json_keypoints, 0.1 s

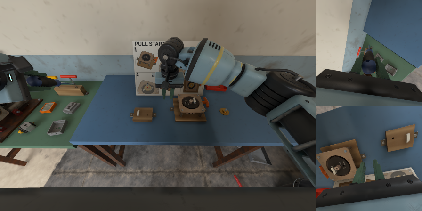R 562 -47 114, 0 -2 -100, 1 100 -2, 23. L 488 382 256, 75 11 -65, -64 -12 -76, 33. Base. Head 0 50. Camera 203 0 473, 64 0 -76, 0 -100 0
{"right": {"points": [562.2, -44.6, 233.6, 562.2, -67.9, 114.0, 562.5, -25.1, 113.3]}, "left": {"points": [397.6, 368.2, 334.2, 471.1, 378.8, 236.2, 504.9, 385.1, 276.6]}, "base": [0.0, 0.0, 0.000], "head": [-0.001, 0.871]}

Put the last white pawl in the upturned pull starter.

{"right": {"points": [554.0, 16.0, 224.6, 554.3, -6.9, 104.9, 554.6, 35.9, 104.4]}, "left": {"points": [397.4, 368.5, 334.3, 474.0, 379.5, 239.9, 501.9, 384.7, 273.4]}, "base": [0.0, -0.2, 0.000]}
